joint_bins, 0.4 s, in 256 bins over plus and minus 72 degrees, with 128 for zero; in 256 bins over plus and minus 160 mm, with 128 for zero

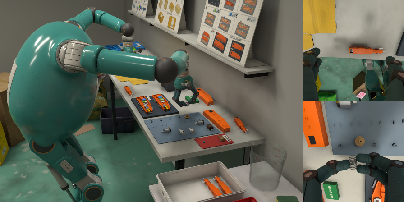R joints 90 55 -71 98 75 -83 -116, 540 -158 52, 14 -4 -99, -99 -1 -14, 10, tips 0 -15 129, 12 13 130, -12 13 131. L joints 87 90 -70 132 -88 80 -26, 368 273 106, -1 0 -100, 0 -100 0, 126, tips 0 75 145, 12 -74 147, -12 -74 147. Torso joints 431. Base. Camera -22 -1415 661, 27 88 -39, 95 -30 -2

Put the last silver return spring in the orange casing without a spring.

137 108 123 130 134 115 149 0 128 128 128 128 128 128 128 128 128 128 128 128 128 128 128 128 255 128 128 128 128 128 128 128 128 128 127 128 128 128
